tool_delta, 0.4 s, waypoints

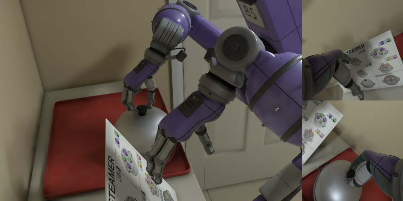R -65 524 842, 1 100 -2, -91 0 -41, 28, tips 15 24 125, 24 67 126, 6 68 125, -10 43 55. L 26 419 485, 0 100 0, 92 0 40, 96, tips 15 12 123, 21 -106 124, 4 -106 125, -13 -107 122. Base. Camera 693, -4 51 86, 100 7 0

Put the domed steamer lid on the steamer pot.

R485490460500500500538t500480500i500522500m500521500r500497509 L500500500i500499499 B500500500
